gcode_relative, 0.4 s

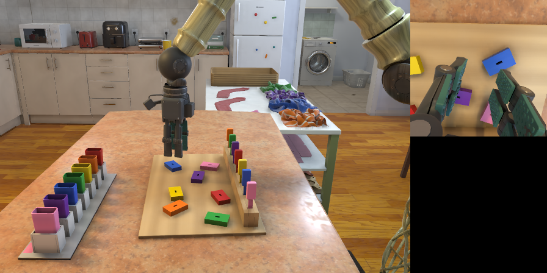R 562 -626 88, 1 0 -100, -80 -60 -1, 43. Base. Camera 1112 126 454, -62 -71 -34, -76 66 1

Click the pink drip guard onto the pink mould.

G91 G1 X-74.6 Y29.3 Z-21.6 A0.0 B0.4 C-4.0 S42.9
